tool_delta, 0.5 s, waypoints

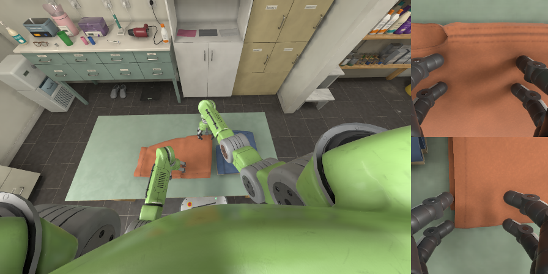R 8 833 430, 0 98 -19, -100 -1 -2, 55, tips 19 -36 146, 18 35 147, -18 36 147, -18 -40 146. L -187 856 213, 0 100 0, -100 0 2, 78, tips 18 47 146, 18 -47 146, -18 -47 146, -18 47 146. Base. Head -12 63. Camera 874, 0 89 45, 100 0 0

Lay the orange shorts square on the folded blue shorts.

R513539484500495501523t500489500i500512500m500511500r500493500 L501500501500500500501t500500501i500499501m500499501r500501500 B500500500
